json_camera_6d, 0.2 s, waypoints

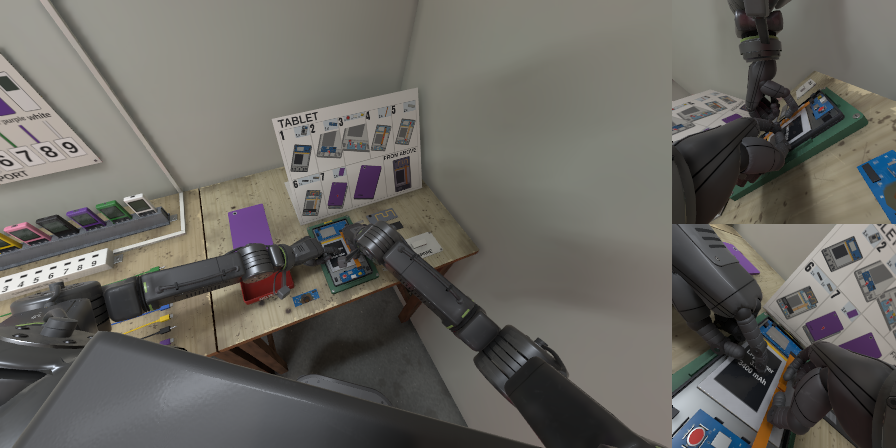R 41 68 719, 0 58 82, -36 -76 54, 9, tips 15 24 90, 15 54 91, 6 36 62, -9 34 56, -18 33 50. L -41 100 713, 30 39 87, -78 63 -1, 0, tips 27 -65 80, 24 -92 102, 4 -34 54, -8 -32 50, -19 -31 46. Base. Head 13 54. Camera 641, 0 -58 -81
{"right": {"position": [0.041, 0.068, 0.719], "rotation": [-0.934, 0.291, -0.207, -0.357, -0.764, 0.537], "gripper": 0.009, "thumb": [0.015, 0.024, 0.090], "index": [0.015, 0.054, 0.091], "middle": [0.006, 0.036, 0.062], "ring": [-0.009, 0.034, 0.056], "little": [-0.018, 0.033, 0.050]}, "left": {"position": [-0.041, 0.100, 0.713], "rotation": [0.555, 0.673, -0.489, -0.775, 0.631, -0.012], "gripper": 0.000, "thumb": [0.027, -0.065, 0.080], "index": [0.024, -0.092, 0.102], "middle": [0.004, -0.034, 0.054], "ring": [-0.008, -0.032, 0.050], "little": [-0.019, -0.031, 0.046]}, "base": [0.000, 0.000, 0.000], "head": [0.225, 0.950]}

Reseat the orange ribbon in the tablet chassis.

{"right": {"position": [0.041, 0.069, 0.721], "rotation": [-0.934, 0.292, -0.205, -0.357, -0.759, 0.545], "gripper": 0.009, "thumb": [0.014, 0.023, 0.091], "index": [0.015, 0.055, 0.092], "middle": [0.005, 0.036, 0.062], "ring": [-0.009, 0.034, 0.056], "little": [-0.018, 0.033, 0.050]}, "left": {"position": [-0.044, 0.105, 0.720], "rotation": [0.556, 0.676, -0.484, -0.786, 0.616, -0.042], "gripper": 0.000, "thumb": [0.027, -0.065, 0.080], "index": [0.022, -0.070, 0.106], "middle": [0.004, -0.034, 0.053], "ring": [-0.008, -0.031, 0.050], "little": [-0.018, -0.031, 0.046]}, "base": [0.000, 0.000, 0.000], "head": [0.224, 0.950]}
